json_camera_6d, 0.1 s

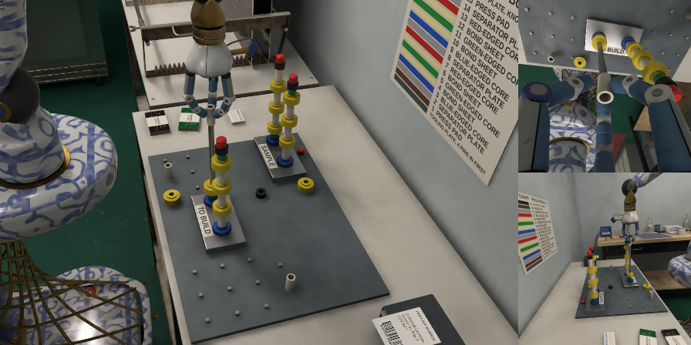R -98 -126 1050, -4 79 61, -6 61 -79, 19, tips 0 -24 146, 13 7 146, -13 6 146. Base. Camera 913, 4 -74 -67
{"arm": {"position": [-0.098, -0.126, 1.050], "rotation": [0.997, 0.070, -0.022, -0.060, 0.607, -0.792], "gripper": 0.019, "thumb": [0.000, -0.024, 0.146], "index": [0.013, 0.007, 0.146], "middle": [-0.013, 0.006, 0.146]}, "base": [0.000, 0.000, 0.000]}

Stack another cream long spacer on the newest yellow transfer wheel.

{"arm": {"position": [-0.099, -0.105, 1.072], "rotation": [0.997, 0.072, -0.019, -0.050, 0.464, -0.885], "gripper": 0.004, "thumb": [0.000, -0.024, 0.146], "index": [0.006, 0.004, 0.142], "middle": [-0.005, 0.004, 0.143]}, "base": [0.000, 0.000, 0.000]}
